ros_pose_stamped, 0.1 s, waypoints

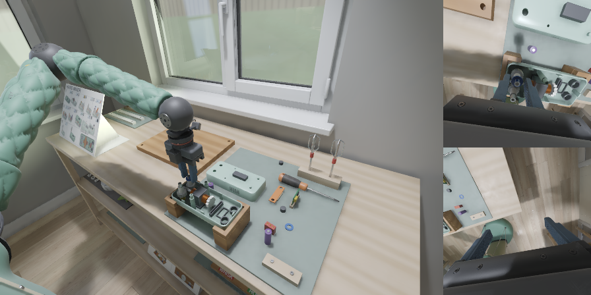R 564 -478 317, 0 0 -100, 0 -100 0, 110. L 555 107 125, 0 0 -100, 9 -100 0, 31. Base. Camera 263 -335 553, 60 59 -54, 67 -74 -7
right_pose: {position: {x: 0.5641, y: -0.4783, z: 0.3172}, orientation: {x: -1.000, y: 0.000, z: 0.001, w: 0.001}}
right_gripper: {position: 0.1100}
left_pose: {position: {x: 0.5551, y: 0.1074, z: 0.1249}, orientation: {x: 0.999, y: 0.047, z: 0.002, w: 0.002}}
left_gripper: {position: 0.0307}
base: {forward: 0.0000, left: 0.0000, turn_left: 0.000}

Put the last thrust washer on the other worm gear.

right_pose: {position: {x: 0.5638, y: -0.4784, z: 0.3173}, orientation: {x: -1.000, y: 0.000, z: 0.000, w: 0.000}}
left_pose: {position: {x: 0.5551, y: 0.1074, z: 0.1309}, orientation: {x: 0.999, y: 0.048, z: 0.000, w: 0.001}}
left_gripper: {position: 0.0367}
base: {forward: 0.0000, left: -0.0005, turn_left: 0.000}
